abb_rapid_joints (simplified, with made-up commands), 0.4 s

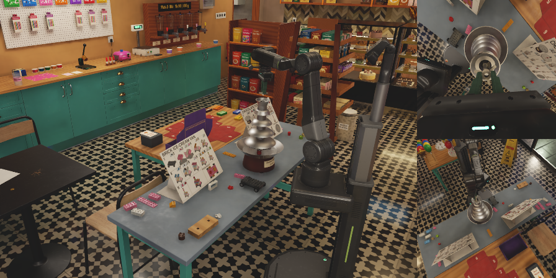R joints 39 24 60 0 95 116, 405 -359 506, 0 0 -100, 43 -90 0, 20. Torso joints 531. Base. Camera 130 1670 1093, 27 -87 -41, -96 -29 0
MoveAbsJ [38.7,23.9,60.4,0.3,95.5,115.8], v10, fine, tool0;
g_MoveTo 19.7;
Set_torso [531.2];
Set_base [0.0,0.0,0.0];

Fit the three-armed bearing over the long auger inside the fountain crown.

MoveAbsJ [38.5,23.7,61.6,0.3,94.6,115.7], v20, fine, tool0;
g_MoveTo 13.8;
